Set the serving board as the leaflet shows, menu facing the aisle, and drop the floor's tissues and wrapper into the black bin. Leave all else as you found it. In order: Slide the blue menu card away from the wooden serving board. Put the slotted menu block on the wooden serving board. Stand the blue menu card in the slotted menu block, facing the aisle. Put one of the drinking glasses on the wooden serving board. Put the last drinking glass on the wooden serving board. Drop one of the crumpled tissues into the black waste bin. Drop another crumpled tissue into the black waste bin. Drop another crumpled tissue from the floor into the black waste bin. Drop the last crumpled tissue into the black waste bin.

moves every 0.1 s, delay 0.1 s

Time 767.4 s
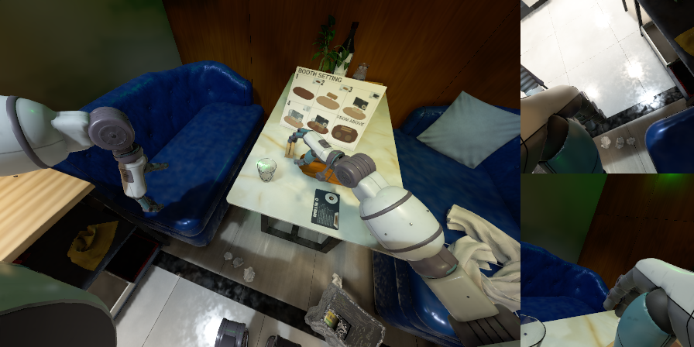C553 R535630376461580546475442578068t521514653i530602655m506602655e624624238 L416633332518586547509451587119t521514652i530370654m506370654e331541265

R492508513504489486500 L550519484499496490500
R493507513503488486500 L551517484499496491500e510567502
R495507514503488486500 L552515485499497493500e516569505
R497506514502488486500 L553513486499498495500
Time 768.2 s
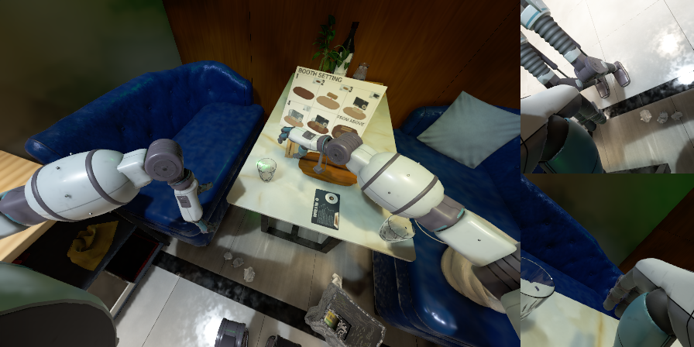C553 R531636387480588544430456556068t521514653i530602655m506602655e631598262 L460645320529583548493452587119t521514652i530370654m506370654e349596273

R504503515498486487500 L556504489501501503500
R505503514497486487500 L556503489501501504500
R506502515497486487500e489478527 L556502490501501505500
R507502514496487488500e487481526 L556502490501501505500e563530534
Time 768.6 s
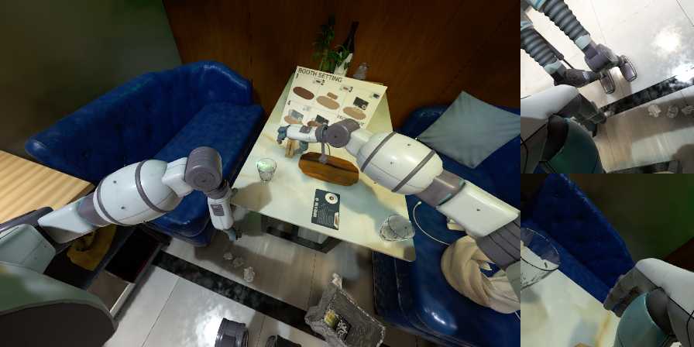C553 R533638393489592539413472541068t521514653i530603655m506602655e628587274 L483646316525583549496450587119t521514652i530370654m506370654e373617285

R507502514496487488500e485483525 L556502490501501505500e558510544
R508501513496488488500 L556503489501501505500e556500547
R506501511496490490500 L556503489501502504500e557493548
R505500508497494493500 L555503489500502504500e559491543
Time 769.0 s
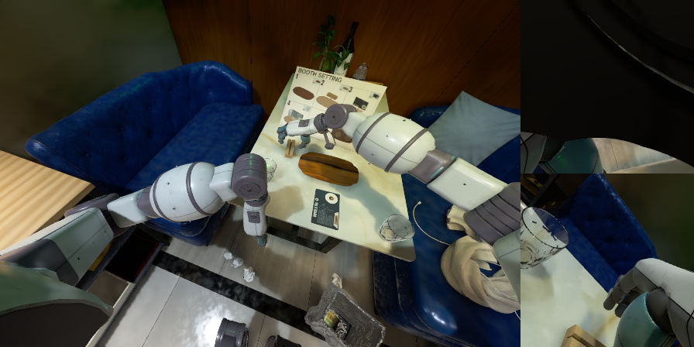C553 R537639399499595532403491524068t521514653i530603655m506602655e622581283 L509648311519584550502448586119t521514652i530370654m506370654e398619304

R503500503499497496500 L555502490500502504500e561487541
R501499501 L556502490500501504500e563483537
L556502489501501504500e565484531
L556502490501502504500e566483526
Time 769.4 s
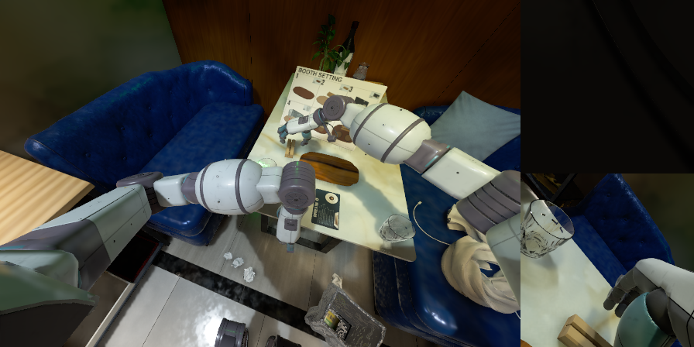C553 R538639400501595531403494522068t521514653i530603655m506602655e620580285 L529649308515585551506448585119t521514652i530370654m506370654e425613320

L555503489500502504500e566483520
L554503491500501504500e564488510
L548507493501501504500e556492504
L539513496501501503500e544486506
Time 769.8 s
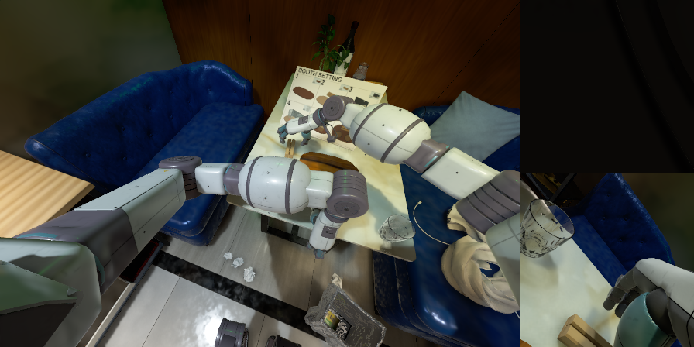C553 R538639400501595531403494522068t521514653i530603655m506602655e620580285 L554651303509585552512447584119t521514652i530370654m506370654e452608325

L524516501e524488506
L511515505
L502510504
hold
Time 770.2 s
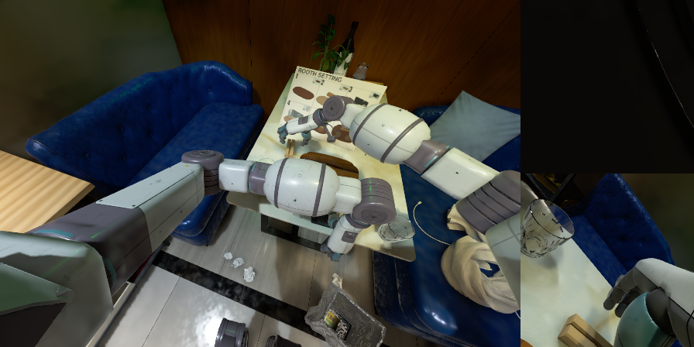C553 R538639400501595531403494522068t521514653i530603655m506602655e620580285 L561656304508585553513447584119t521514652i530370654m506370654e458605326

hold
hold
hold
hold
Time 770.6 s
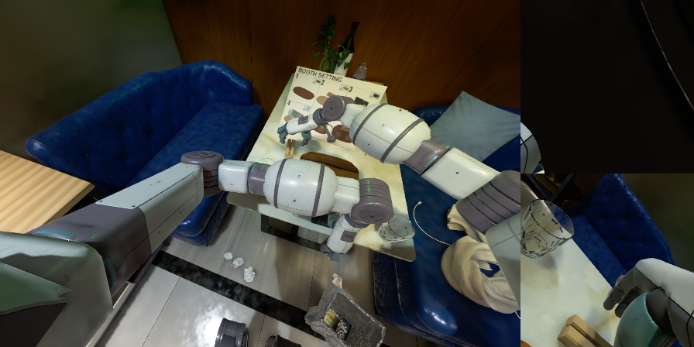C553 R538639400501595531403494522068t521514653i530603655m506602655e620580285 L561656304509585553513447584119t521514652i530370654m506370654e458605326

R499508503 L501507507
R499516506500499500500 L502514514
R499524509 L503518518
R500526511500499500500 L503517517
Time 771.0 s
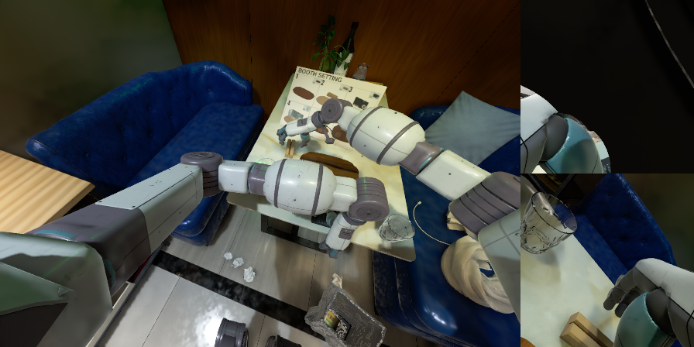C553 R538644402501595531402494521068t521514653i530603655m506602655e617583286 L561661309508585552513447584119t521514652i530370654m506370654e458605326

R499525510500499500500 L502514511
R499520507 L501511505
R499514505 L500509501
R500512504 L500509500
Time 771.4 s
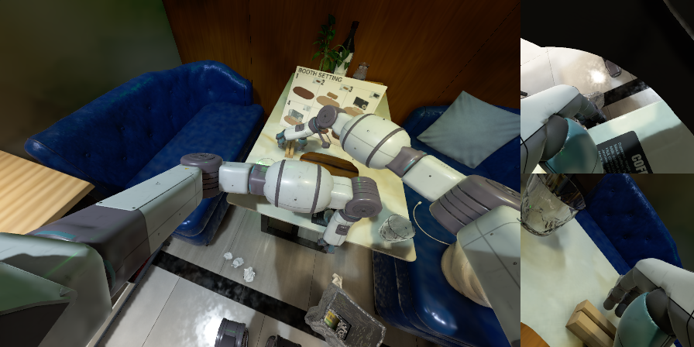C553 R537653406501595531402494520068t521514653i530603655m506602655e612588288 L562666312509585552513447584119t521514652i530370654m506370654e457607325

R501508502e497500502
R500503501 L500504500
Lt500495502
hold
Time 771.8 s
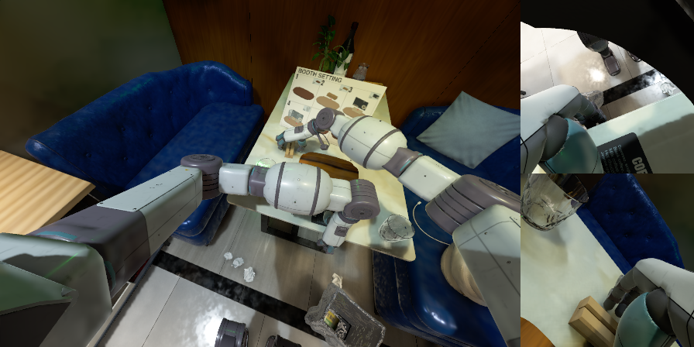C553 R537655407501595531402495520068t521514653i530603655m506602655e612588289 L562667312509584553513446583119t521518650i530370654m506370654e457607325

Rt500502500i500499500m500498500 L499502499t501493502
R500501501t500505500i500496500m500495500 L496502492
R500500501m500495500 L493502482t501492503
Rt500505500i500495500m500495500 L491502475t501491503
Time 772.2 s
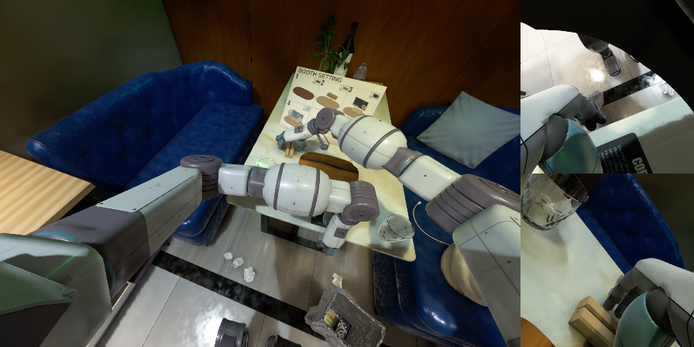C553 R537655407501595531402495520061t521517653i530599655m506598655e612587289 L560667307509584553513446583119t521518650i530370654m506370654e456608324

Rt500504500i500495500m500495500 L491502472t501490504
Rt500504500i500495500m500495500 L492502475t501489504
Rt500504500i500494500m500495500 L493502480t501488504
Rt500504500i500494500m500495500 L495502488t501487504
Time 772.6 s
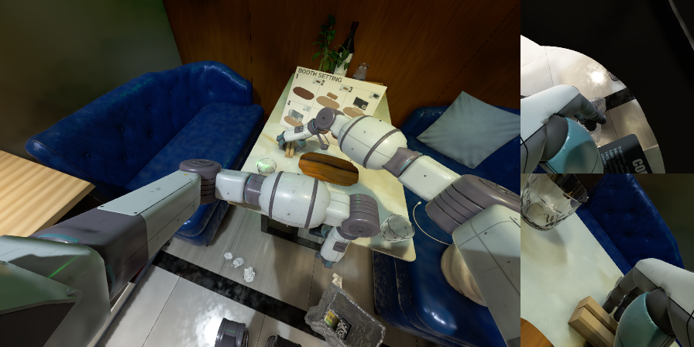C553 R537655407501595531402494520050t521521653i530592655m506591655e611588289 L557667299509584554513445583119t521517651i530370654m506370654e455611323

R500500500t500504500i500494500m500495500 L498502495
Rt500504500i500494500m500495500 L500498498498500501500t501487504
Rt500504500i500494500m500495500 L500494499
Rt500504500i500493500m500495500 L500491499t501488503
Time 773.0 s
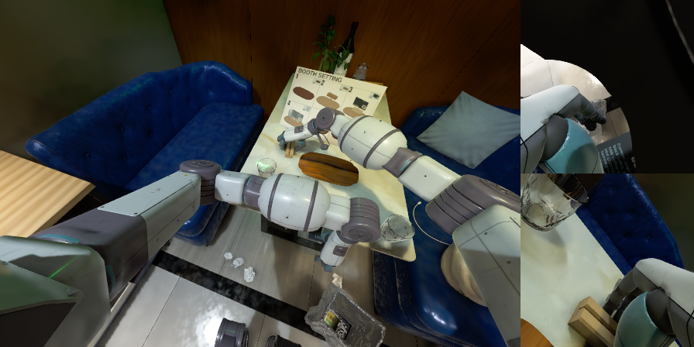C553 R537655406501595531402494520039t521526653i530585655m506585655e611588289 L557665298509584553513446583119t522509653i530370654m506370654e455610323

Rt500504500i500493500m500495500 L500491500t500492502
Rt501500500i500499500m500498500 Lt500497501
Rt501510498i500493498m500498499 L500498500t499504499
Rt502520496i500488496m500495498 Lt499508498
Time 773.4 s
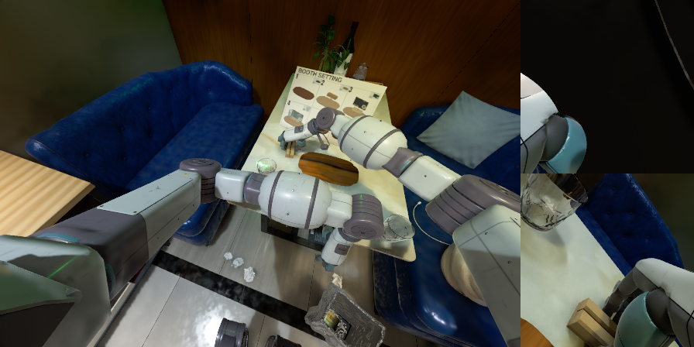C553 R537655406501595531402494520037t521526653i530583655m506583655e612588289 L557663298508585552514447584115t522505654i530370654m506370654e456610323

Rt502528493i500483494m500492497 Lt499508498
Lt500506498
Rt502527493i500482495m500491497
hold
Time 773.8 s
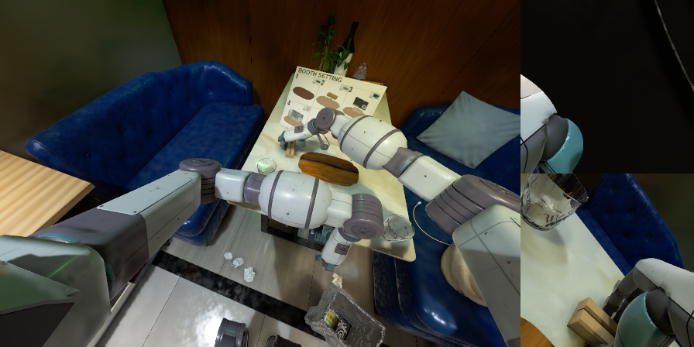C553 R537655406501595531402494520034t521527653i530582654m506583654e612588289 L557663298508585552513447584119t521513652i530370654m506370654e455610323

R500498500
R500492500
R500484500
R500477500
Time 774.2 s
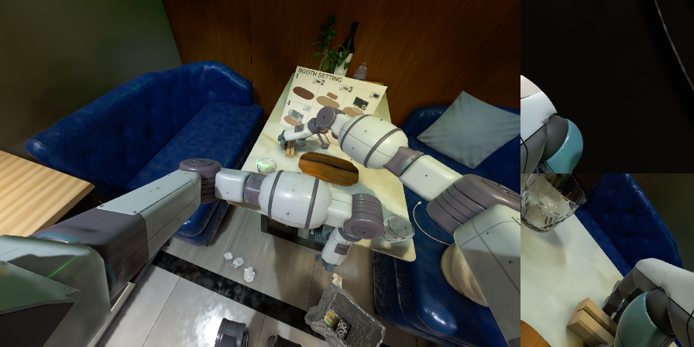C553 R537652406501595531402494520034t521527653i531581655m506583654e612586288 L557663298508585552513447584119t522514652i530370654m506370654e455610323

R501474500
R501477500
R500485500
R500493500
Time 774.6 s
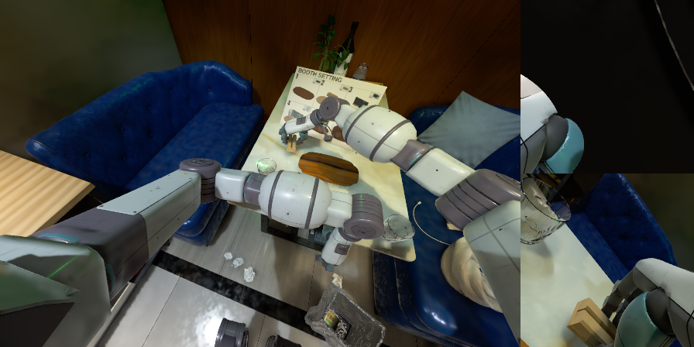C553 R537642406501595531402494520032t520528653i531582655m506580654e614583289 L557663298508585552513447584119t522514652i530370654m506370654e455610323

hold
Rt504526493m501495498
hold
hold
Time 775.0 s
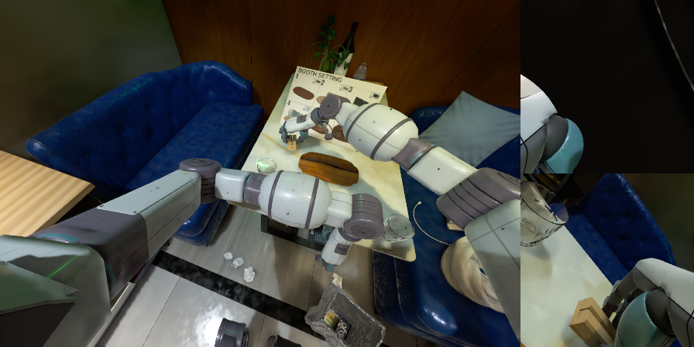C553 R537642406501595531402494520032t520529653i531582655m506581654e614582289 L557663298508585552513447584119t522514652i530370654m506370654e455610323

hold
Rt505526494i498481494m500494498
hold
hold
hold
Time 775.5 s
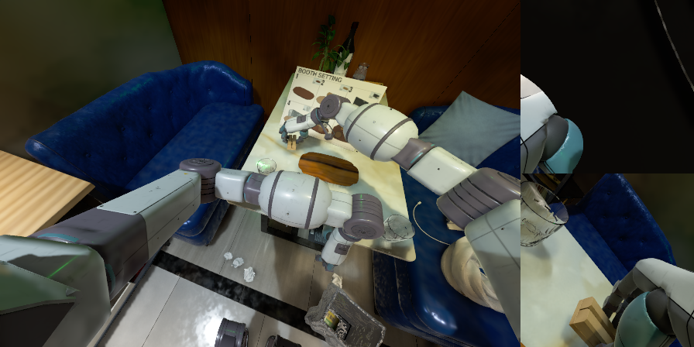C553 R537642406501595531402494520032t521528653i530582655m506580654e614582289 L557663298508585552513447584119t522514652i530370654m506370654e455610323

hold
hold
hold
hold
hold
hold
hold
hold
hold
hold
hold
hold
hold
hold
hold
Rt504526493m500496499
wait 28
Ri499480493
hold
hold
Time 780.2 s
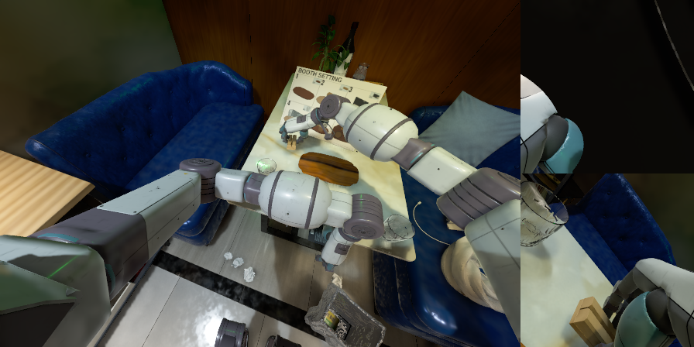C553 R537642406501595531402494520032t521528653i530582655m506580654e614582289 L557663298508585552513447584119t522514652i530370654m506370654e455610323

hold
R504499499500504500500e507495497 L498500499504503498500t500493502i500501501m500502500
R510500497501510499500 L496500497508506495500t500489502i500505501m500505500
R516500495501515498500 L494499495511508493500t500487501i500508501m500508500
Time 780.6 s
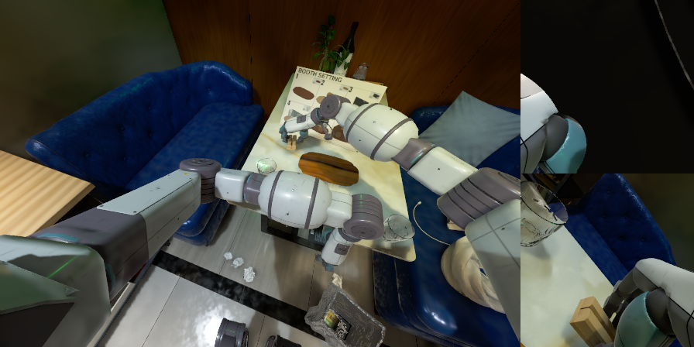C553 R538642406502595531403494524032t521528653i530582655m506580654e617581288 L557663297511583555515444581119t522510653i530371654m506371654e454609324

R518500494502517498500 L494499496513510492500t500488500i500509500m500510500
R518499494502518498500 L493500496513511492500t500490500i500505499m500511500
R518500494502519498500 L493500495513511492500t499490500i500503498m500511500
R517500495502519498500 L492500496514510492500t500490500i500504499m500511500
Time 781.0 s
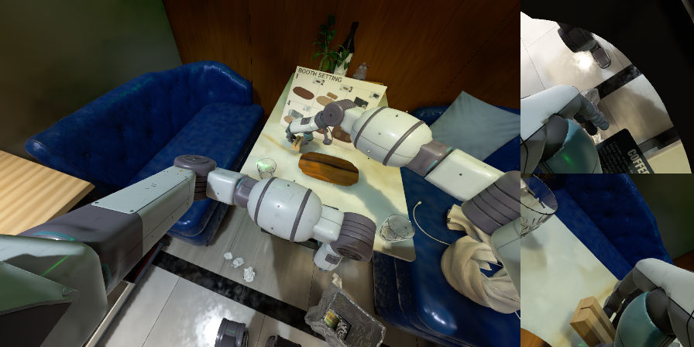C553 R546642404513594531412496547032t521528653i530582655m506580654e624578282 L555662296528569566518428567091t522495653i530384655m506383654e449607325

R516500495502519498500e511498490 L493500496514511492500t500489500i500507500m500511500
R516501495502519498500 L493500496514511492500t500490500i500509500m500511500
R515501495502519498500 L493500496514511492500t500491500i500510500m500511500
R513501494502518498500 L493500497513510492500t500492500i500510500m500511500
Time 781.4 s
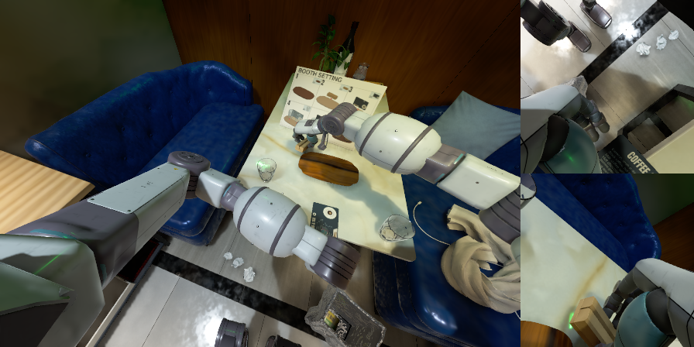C553 R553642402523593529428497569032t521528653i530582655m506580654e628579279 L553662295546551573518414548068t521483654i530392655m506397654e443606326

R513501494502518498500 L493500497513510492500t500492500i500510500m500511500
R512501495502519497500 L493501497514511491500t500492500i500510500m500511500
R511502495502519497500 L494501497514511491500t500493500i500511500m500505500
R511501495502519497500m501497499e495508501 L494501498514511492500t500498500i500511500m500505500
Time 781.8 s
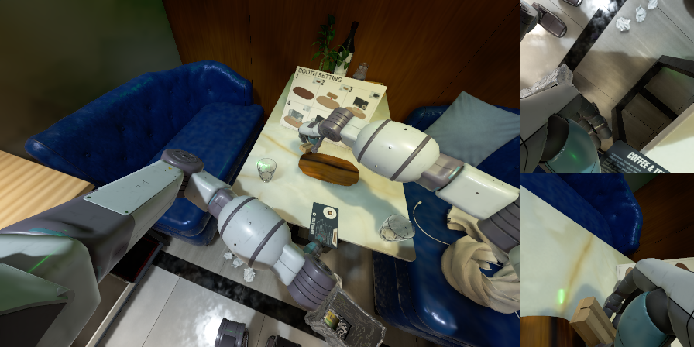C553 R559643399533591524449496586032t521528653i530582655m506580654e627584276 L551661294562529573512405528045t521473654i530405655m506411655e437605327

R512501495502519498500e495507501 L494501498513511492500t500497500i500506500
R512501494502519498500e494507502 L494501498513510492500t500500499m500501500
R513501493501519497500 L494500499512509493500t500495499i500503499m500502500
R513501492501519497500 L496501501509507495500t500499500i500502500m500501500
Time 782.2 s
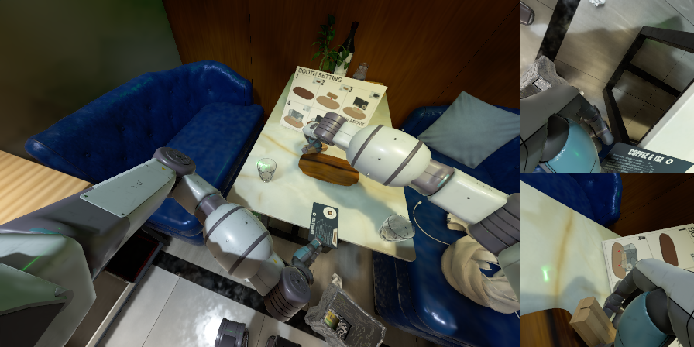C553 R566643397542590515477494597032t521529653i530582655m506580654e626587277 L549660293575506565503400506036t521470653i530414655m506414655e431605326

R513500492501519497500 L499501504506505497500
R514500492502519497500 L502502507503503498500
R516499492502519497500 L503501508
R517500491501519497500e494503504 L501501506
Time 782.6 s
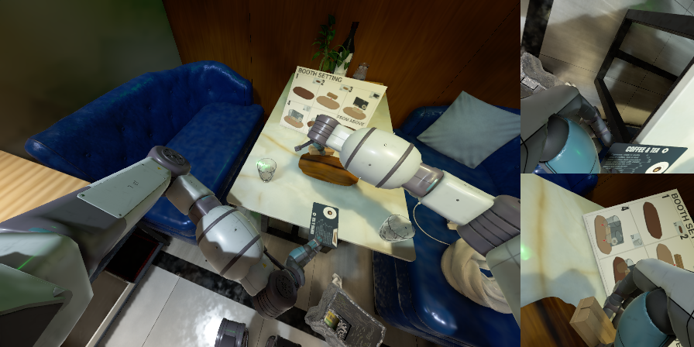C553 R571643393546588507500492600032t521529653i530582655m506580654e623591277 L549660295579500562500400500034t521469653i529415655m506415654e429603327

R516500491501518497500e493502505
R516503492501518498500e492504505
R515506494501517498500e490506505 L500500500
R511512499500511498500e491506505
